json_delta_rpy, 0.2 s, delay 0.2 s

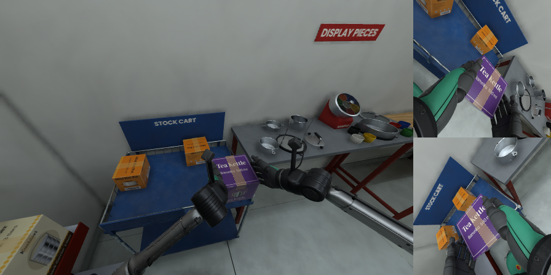R 426 -124 1021, 23 91 -34, 72 -40 -57, 30, tips 55 104 74, 27 143 96, 4 153 102, -18 145 97, -40 123 85. L 413 -94 1023, 51 -79 -34, -55 -60 58, 30, tips 56 -104 75, 27 -144 97, 5 -154 102, -17 -145 97, -40 -122 86. Base. Head 0 36. Camera 102 0 1427, 79 0 -61, 0 -100 0

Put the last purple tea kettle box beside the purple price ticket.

{"right": {"grip": 0.28}, "left": {"grip": 0.15, "little": {"little_x": -0.9, "little_y": -0.1, "little_z": -1.1}}, "base": {"forward": -13.1, "left": -2.3, "turn_left": 5.5}}
